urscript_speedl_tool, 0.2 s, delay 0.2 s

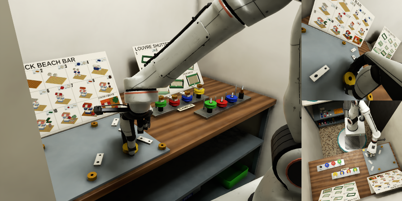R -77 476 682, -1 100 1, -20 -1 98, 46, tips 21 32 177, 34 99 178, 9 99 178, -14 57 89, -30 57 79. Base. Camera 1330, 0 41 91, 100 1 0

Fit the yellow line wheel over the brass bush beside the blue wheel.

speedl(in_tool([-0.001, 0.003, -0.030, 0.00, -0.01, -0.01]), a=5)
rq_move(197)
set_thumb([0.000, 0.000, 0.000])
set_index([0.000, 0.000, 0.000])
set_middle([0.000, 0.000, 0.000])
set_ring([0.000, 0.000, -0.007])
set_little([0.001, 0.001, -0.006])
set_base([0.000, 0.000, 0.00])
